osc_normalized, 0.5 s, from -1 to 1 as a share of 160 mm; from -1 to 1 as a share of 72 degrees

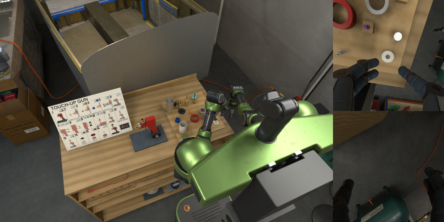R 634 -447 703, 28 -15 -95, 88 -37 31, 126, tips 0 -75 146, 12 74 147, -12 74 147. L 449 -177 966, -1 0 -100, 8 -100 0, 36, tips 0 27 145, 12 -26 147, -12 -26 147. Base. Camera -181 422 2066, 57 -22 -79, -37 -93 -1

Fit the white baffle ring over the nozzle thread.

[0.000, 0.000, 0.000, 0.000, 0.000, 0.000, -1.00, 0.000, 0.000, 0.000, 0.000, 0.000, 0.000, 0.000, 0.000, 0.000, -0.001, 0.002, -0.101, 0.000, 0.000, 0.000, 0.43, 0.000, 0.000, 0.000, 0.000, 0.000, 0.000, 0.000, 0.000, 0.000, 0.000, 0.000, 0.000]
